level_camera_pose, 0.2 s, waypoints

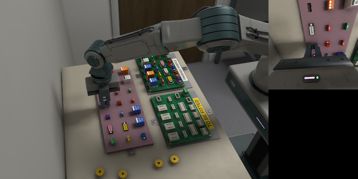R -109 712 634, 1 100 0, 98 -1 22, 11. Base. Camera 730, 0 71 70, 100 0 0
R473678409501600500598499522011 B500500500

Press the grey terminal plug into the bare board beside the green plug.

R482668409501600499597500523000
